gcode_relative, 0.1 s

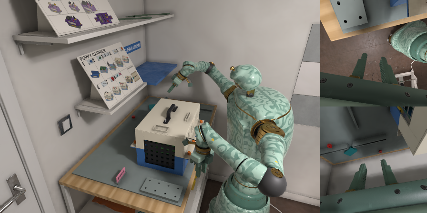R 486 -359 1153, 53 -22 -82, 38 92 0, 34. L 398 302 1019, 0 2 -100, -76 -65 -1, 30. Base. Camera 597 1039 1728, -2 -89 -45, -100 3 -1

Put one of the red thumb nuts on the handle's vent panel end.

T1 G91 G1 X3.5 Y-1.6 Z-10.4
